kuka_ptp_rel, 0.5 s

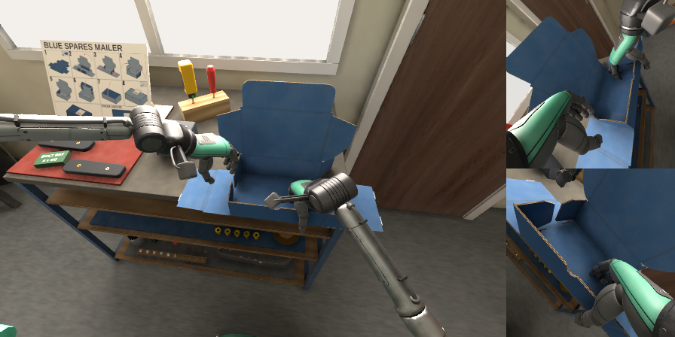R joints 18 14 -33 109 6 -81 22, 459 -54 781, -8 -3 -100, 96 25 -9, 79, tips 16 2 124, 21 93 125, 4 98 124, -12 89 122, -27 91 109. L joints 109 61 -122 115 73 -30 15, 485 149 879, 7 0 -100, -68 73 -5, 42, tips 15 -19 124, 21 -75 125, 4 -75 125, -12 -76 122, -28 -78 109. Torso joints 253. Base. Head 8 41. Camera 131 12 1305, 66 10 -74, 14 -99 -2

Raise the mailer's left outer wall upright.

R: PTP_REL {A1 0.00, A2 0.03, A3 0.05, A4 -0.03, A5 0.06, A6 0.04, A7 -0.03}
R: GRIP(75.9)
L: PTP_REL {A1 -9.14, A2 15.11, A3 3.38, A4 11.56, A5 -32.66, A6 2.15, A7 27.60}
L: GRIP(42.3)
